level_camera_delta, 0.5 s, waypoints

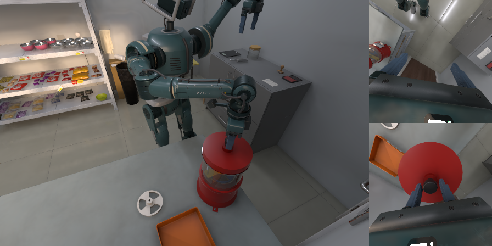R 168 446 412, 0 100 0, 26 0 96, 43. L 325 208 972, 0 100 0, 70 0 72, 110. Base. Camera 775, 1 66 75, 100 -1 0

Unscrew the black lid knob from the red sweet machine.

R500499500500622500500 L500500500 B500500500
